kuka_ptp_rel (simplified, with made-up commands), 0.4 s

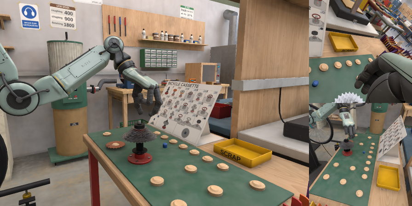R joints -18 17 107 -30 -99 43, 628 81 181, -1 0 -100, 80 -60 0, 28, tips 19 33 148, 30 81 149, 8 80 149, -13 48 78. Torso joints 780. Base. Camera 456 -625 340, 27 95 -18, 96 -28 0

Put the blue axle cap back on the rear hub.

PTP_REL {A1 -1.86, A2 7.74, A3 -17.88, A4 0.12, A5 8.67, A6 5.92}
GRIP(32.6)
SET_thumb({thumb_x -0.2, thumb_y -4.0, thumb_z 1.1})
SET_index({index_x 0.6, index_y 1.2, index_z 0.6})
SET_middle({middle_x 0.5, middle_y 2.7, middle_z 0.6})
SET_ring({ring_x 0.1, ring_y 0.0, ring_z 1.1})
